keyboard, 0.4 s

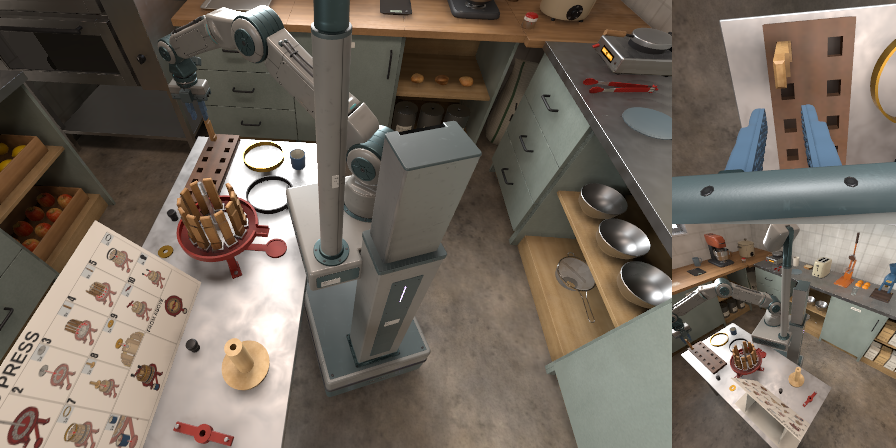R -453 690 982, 0 100 0, 100 0 -7, 28. Base. Camera 840, 1 80 61, 100 -1 0

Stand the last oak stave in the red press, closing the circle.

> d2 f26 w26 k1
